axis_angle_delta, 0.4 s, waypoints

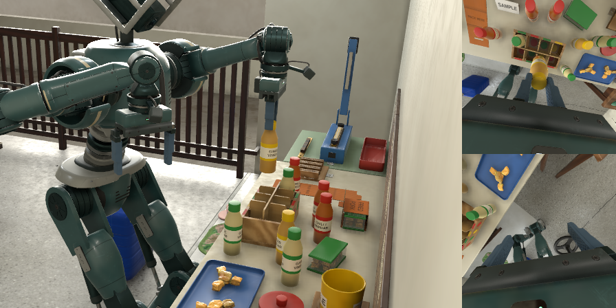R 359 -312 259, -1 -1 -100, -35 -94 1, 110. L 479 31 295, 1 0 -100, 29 -96 0, 28. Base. Camera 1101 -1166 703, -49 80 -35, 84 54 5

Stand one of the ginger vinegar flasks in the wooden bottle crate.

right position: 0.0 0.1 0.0
left position: -0.1 -1.6 -1.1; rotation: 0.09 0.13 -0.99 1.3; gripper: 2.2
